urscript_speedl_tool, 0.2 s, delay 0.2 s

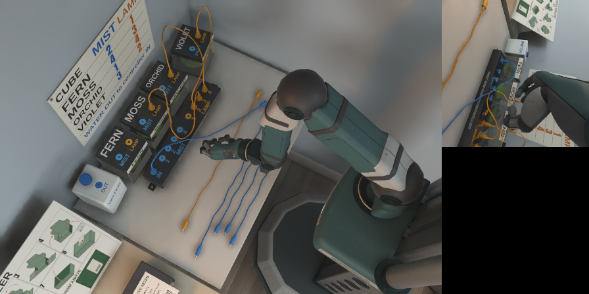R -4 1203 498, -32 60 73, -93 -6 -36, 13, tips 17 27 107, 18 67 107, 7 44 74. Base. Camera 1361, 1 93 37, 100 -2 0

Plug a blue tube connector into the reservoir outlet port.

speedl(in_tool([-0.054, -0.185, 0.128, 0.43, 0.13, 0.32]), a=5)
rq_move(219)
set_thumb([0.000, 0.000, 0.000])
set_index([0.000, 0.000, 0.000])
set_middle([0.000, 0.000, 0.000])
set_base([0.000, 0.000, 0.00])
